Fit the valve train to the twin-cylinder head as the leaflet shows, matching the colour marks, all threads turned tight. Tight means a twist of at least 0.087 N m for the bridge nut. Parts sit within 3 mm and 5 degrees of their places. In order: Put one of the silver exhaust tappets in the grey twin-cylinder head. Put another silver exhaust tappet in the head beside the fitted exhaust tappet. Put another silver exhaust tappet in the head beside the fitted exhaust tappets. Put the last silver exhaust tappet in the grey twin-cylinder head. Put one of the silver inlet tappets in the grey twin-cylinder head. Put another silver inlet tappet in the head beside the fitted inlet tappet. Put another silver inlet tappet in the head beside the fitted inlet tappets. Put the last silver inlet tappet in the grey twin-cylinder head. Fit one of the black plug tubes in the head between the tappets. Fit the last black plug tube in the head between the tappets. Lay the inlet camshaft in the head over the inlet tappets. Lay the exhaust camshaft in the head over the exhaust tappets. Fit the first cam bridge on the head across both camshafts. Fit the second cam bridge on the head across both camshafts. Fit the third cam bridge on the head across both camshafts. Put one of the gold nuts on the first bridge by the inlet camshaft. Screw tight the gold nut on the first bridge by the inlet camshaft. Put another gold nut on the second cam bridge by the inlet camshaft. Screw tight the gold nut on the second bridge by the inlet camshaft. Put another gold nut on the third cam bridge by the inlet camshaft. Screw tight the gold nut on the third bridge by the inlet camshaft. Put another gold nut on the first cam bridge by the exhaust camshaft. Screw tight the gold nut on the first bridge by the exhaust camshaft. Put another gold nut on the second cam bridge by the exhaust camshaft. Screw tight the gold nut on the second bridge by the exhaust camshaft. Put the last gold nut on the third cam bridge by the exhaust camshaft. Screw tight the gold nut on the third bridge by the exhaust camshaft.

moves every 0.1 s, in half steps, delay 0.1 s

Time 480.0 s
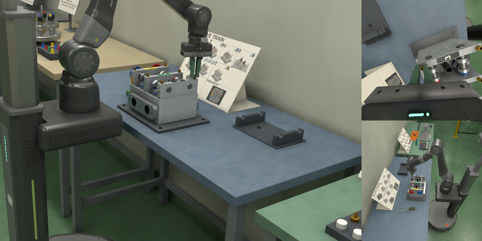C521 R522631700500600500403499477009e456509684

R497500501500570500500
R497500501500530500500
hold
hold
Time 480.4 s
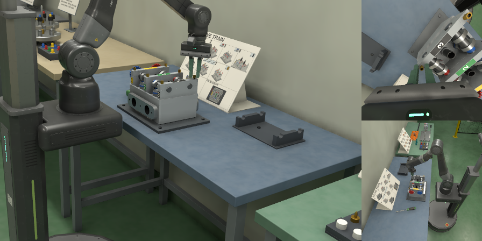C521 R522631701499600500402499521017e456509684

hold
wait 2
R500498500500454500500
R500498500500408500500
R498500499500390500500
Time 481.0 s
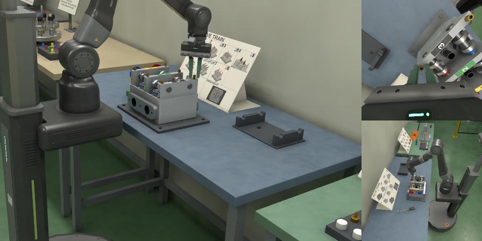C521 R522631701499600500400499497017e456509684

R497500498500388500500
R497498501500388500500
R497498501500390500500
R498498499500390500500
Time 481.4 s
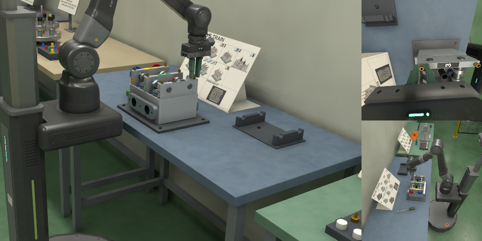C521 R522631701500600499435499424017e456509684

R498500499500388500500
R498500499500388500500
R498498499500390500500
R498498499500390500500
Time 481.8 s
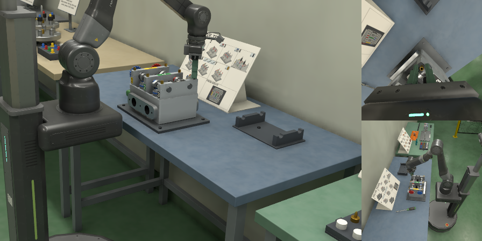C521 R522631701500600499502499400017e456509684

R498498499500388500500
R498500499500388500500
R498500499500390500500
R497498501500390500500
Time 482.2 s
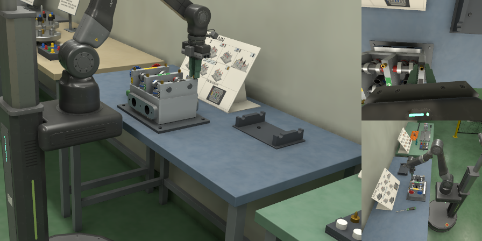C521 R522631701501600500581500442017e456509684

R499498502500390500500
R500498500500388500500
R498500499500388500500
R498500499500390500500
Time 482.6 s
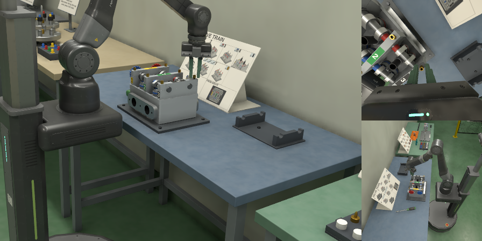C521 R522631701500600500599500511017e456509684

R498498499500390500500
R498498499500388500500
R498498499500388500500
R497500501500390500500
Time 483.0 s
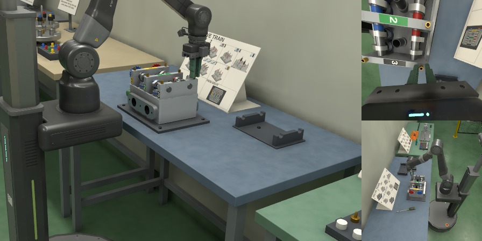C521 R522631701500600500550500586017e456509684

R497500501501392498490
R498498499501408498500
R498498499500428500500
R497498501500460500500
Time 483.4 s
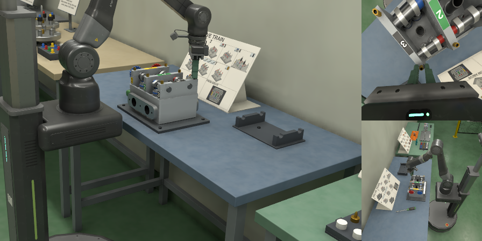C521 R522631701500600500480500598010e456509684

R497498501500486500500
R497498501500498500497
hold
hold
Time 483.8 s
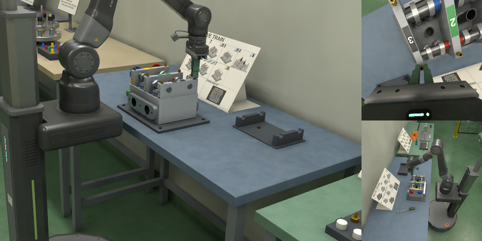C521 R522631701500600500468500595009e456509684

hold
R497498501500548500500
R497498501500598500500
R497498501500616500500
R497498501500618500500
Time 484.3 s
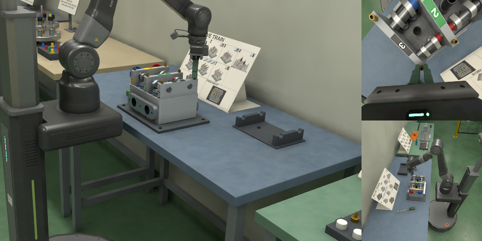C521 R522631701500600500523500597009e456509684

R497498501500618500500
R497498501500618500500
R499498502500618500500
R499498502500618500500
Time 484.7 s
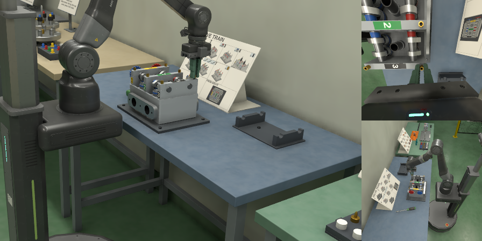C521 R522631701500600500584500554009e456509684

R499498502500618500500
R499498502500618500500
R499498502500618500500
R499498502500618500500
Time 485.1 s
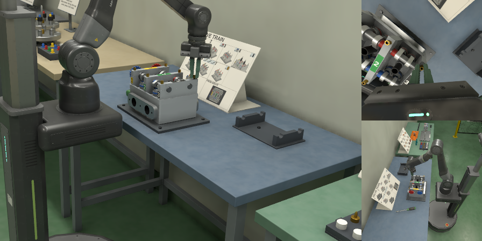C521 R522631701500600500592500460009e456509684

R499498502498616499500
R499498502498616499500
R499498502501618498500
R500498500501618498500
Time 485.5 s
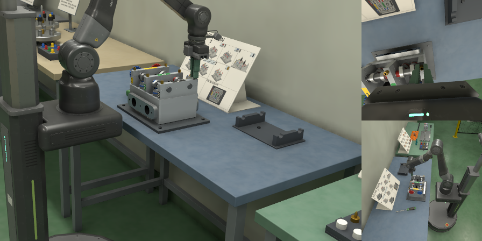C521 R522631701500600500529500404009e456509684

R500498500500618500500
R500498500500618500500
R500498500501616498500
R500498500501616498500
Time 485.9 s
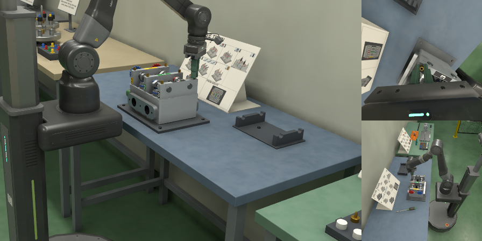C521 R522631701500600499454499411009e456509684

R500498500500616500500
R500498500500616500500
R500498500500616500500
R498498499500608500508
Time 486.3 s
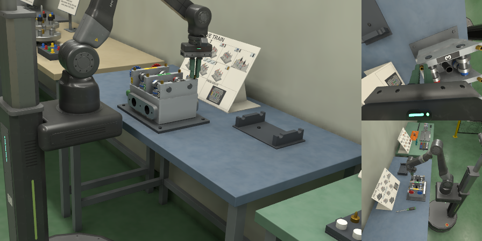C521 R522631701499600500403499477009e456509684

R498498499499570497500
R498498499499530497500
hold
hold
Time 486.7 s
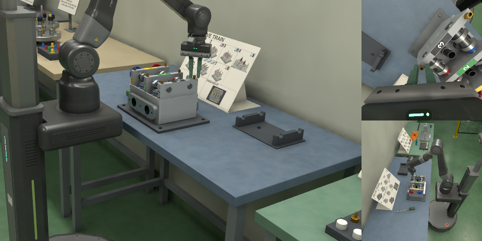C521 R522631701500600500402500521017e456509684

hold
hold
R497500501500454500500
R498500499500408500500
R498500499500390500500
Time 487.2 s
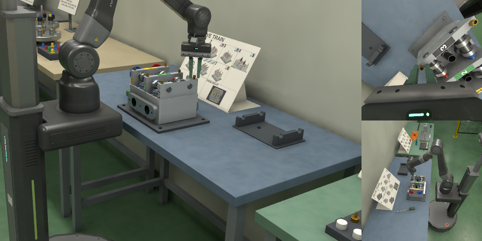C521 R522631701500600500400500497017e456509684

R498498499500388500500
R497498501499388502500
R498498499500390500500
R498500499500390500500
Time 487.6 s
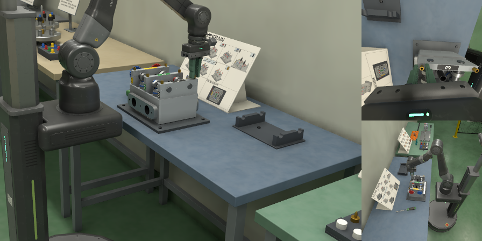C521 R522631701500600500435500424017e456509684

R498498499500388500500
R497498501500388500500
R498498499500390500500
R498500499500390500500
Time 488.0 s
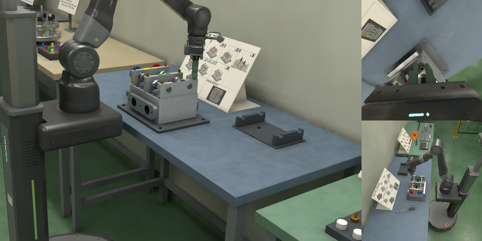C521 R522631701500600500512500401017e456509684

R498500499500388500500
R498500499500388500500
R498498499500390500500
R497498501500390500500
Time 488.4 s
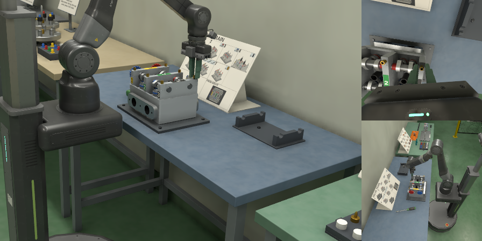C521 R522631701500600500581500442017e456509684

R497498501500388500500
R498498499500388500500
R498500499500390500500
R498500499501390498500
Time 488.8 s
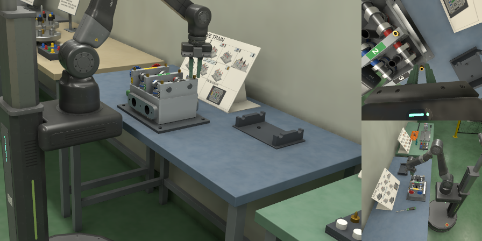C521 R522631701500600500598500521017e456509684

R498498499501388498500
R498498499500388500500
R498498499500390500500
R497500501500390500500
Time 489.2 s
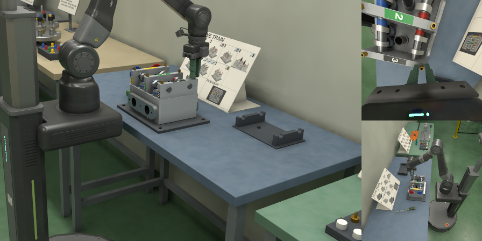C521 R522631701500600500550500586017e456509684

R498498499500392500490
R498500499500408500500
R498500499501428498500
R497498501501460498500
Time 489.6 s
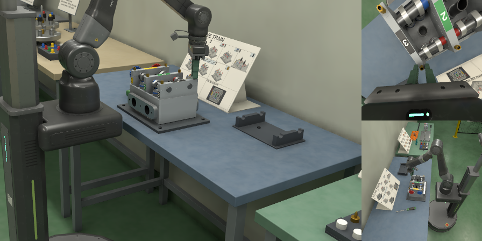C521 R522631701499600500480500598017e456509684

R497498501500486500500
hold
hold
R498498499500500500497
hold
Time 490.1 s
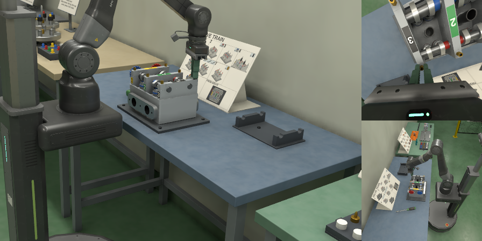C521 R522631701500600500468500595009e456509684

hold
R497498501500550500500
R497498501500598500500
R497498501500614500500
R497498501500616500500
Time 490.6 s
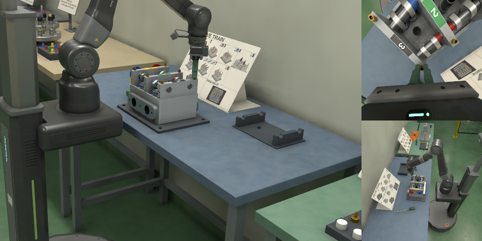C521 R522631701500600500513500599009e456509684

R497498501500616500500
R499498502500616500500
R499498502500616500500
R499498502500616500500
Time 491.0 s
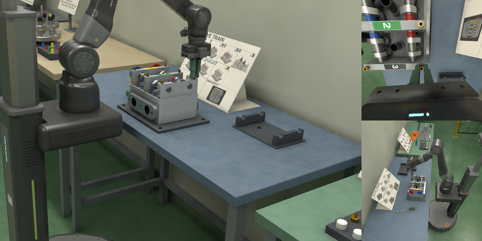C521 R522631701500600500590500544009e456509684

R499498502500616500500
R499498502500616500500
R499498502500616500500
R499498502500616500500
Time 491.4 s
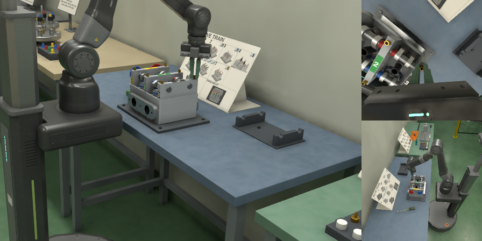C521 R522631701500600500592500460009e456509684

R499498502500616500500
R500498500500616500500
R500498500500616500500
R500498500500616500500
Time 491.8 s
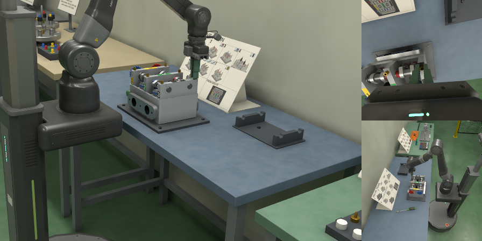C521 R522631701500600500529500404009e456509684

R500498500500616500500
R500498500500616500500
R500498500500616500500
R500498500498618499500
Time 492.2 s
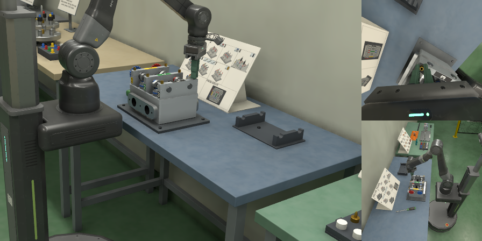C521 R522631701499600500455500411009e456509684

R500498500498618499500
R500498500501616498500
R500498500501616498500
R500498500500608500508
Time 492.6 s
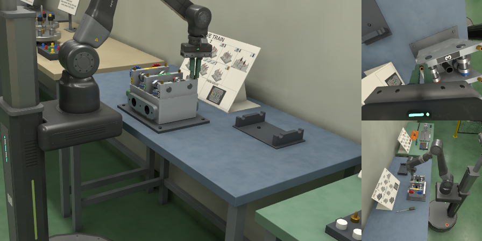C521 R522631701500600500403500477009e456509684

R498498499500570500500
R498498499499528497500
hold
R498498499500500500500
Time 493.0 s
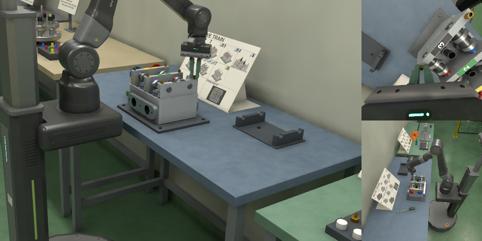C521 R522631701500600500402500520017e456509684

hold
hold
hold
hold
R497498501500454500500
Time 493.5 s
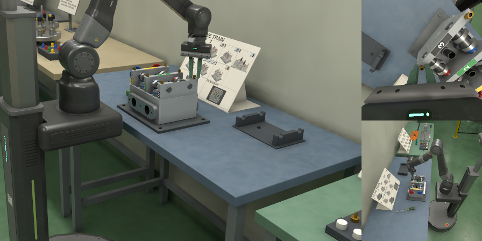C521 R522631701500600500402500520017e456509684

R497498501500408500500
R498498499500390500500
R498500499500390500500
R498500499500390500500
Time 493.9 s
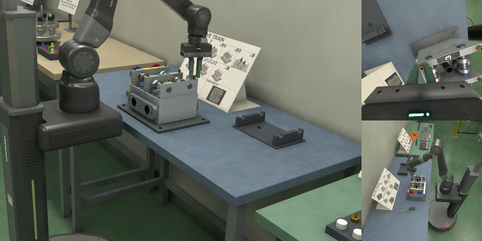C521 R522631701500600500410500457017e456509684

R498500499500390500500
R498498499500388500500
R498498499500388500500
R497498501500390500500
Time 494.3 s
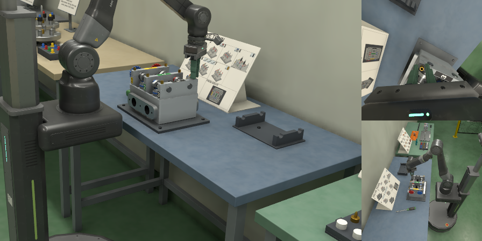C521 R522631701500600500471500404017e456509684

R497500501500390500500
R498500499500388500500
R498498499500388500500
R500498500500390500500
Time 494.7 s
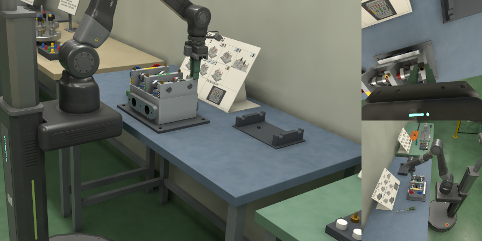C521 R522631701500600500551500414017e456509684

R498498499500390500500
R498500499500388500500
R498498499500388500500
R497498501500390500500
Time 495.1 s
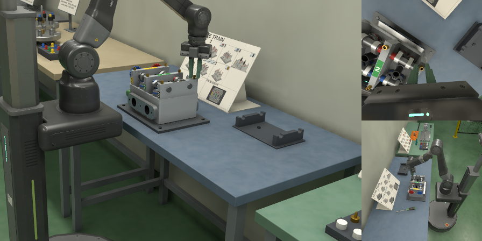C521 R522631701500600500598500480017e456509684

R497498501500390500500
R498500499500388500500
R498500499501388498500
R498498499501390498500
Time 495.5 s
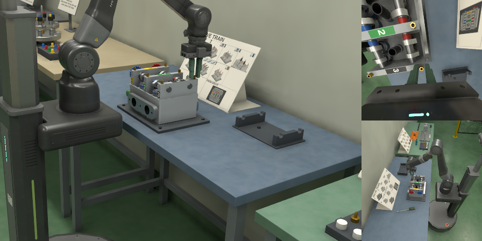C521 R522631701500600500581500559017e456509684

R498498499500390500500
R498498499500390500500
R498500499500392500490
R498500499500406500500
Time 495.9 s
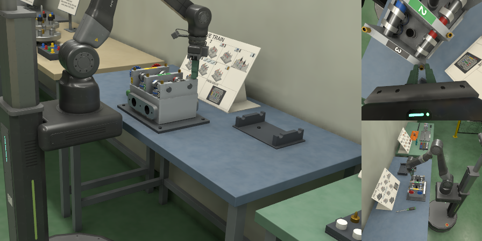C521 R522631701500600500512500599017e456509684

R497500501500428500500
R497498501500460500500
hold
hold
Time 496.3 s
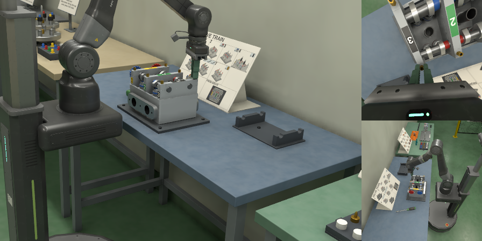C521 R522631701499600500468500595010e456509684

hold
R497498501501500498497
hold
hold
R497498501500548500500
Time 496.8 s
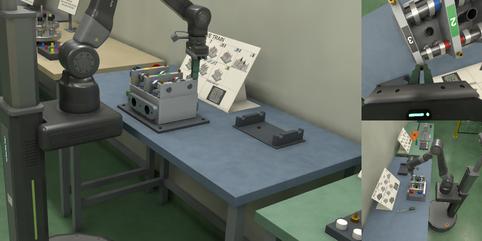C521 R522631701500600500468500595009e456509684

R497498501500596500500
R497498501500616500500
R497498501500618500500
R497498501500618500500
